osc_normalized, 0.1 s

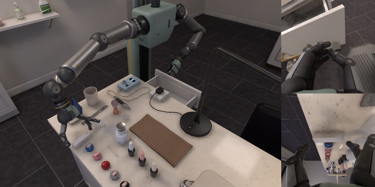R 402 -895 217, 46 2 -89, -10 99 -3, 101, tips 0 -61 145, 23 101 130, 0 58 147, -23 101 130. L 249 -46 53, 4 -86 -50, -91 18 -38, 0, tips 0 8 145, 23 -2 146, 0 -6 147, -23 -2 146. Camera 979 -1065 904, -55 53 -64, 71 71 -1

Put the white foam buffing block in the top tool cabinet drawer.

[0.001, 0.003, -0.045, 0.000, 0.000, 0.000, -0.37, 0.000, 0.012, 0.001, 0.000, 0.000, 0.000, 0.000, -0.020, 0.000, 0.000, 0.000, 0.000, 0.000, 0.000, 0.000, 0.000, 0.000, 0.000, 1.00, 0.000, 0.000, 0.000, 0.000, 0.000, 0.000, 0.000, 0.000, 0.000, 0.000, 0.000, 0.000]
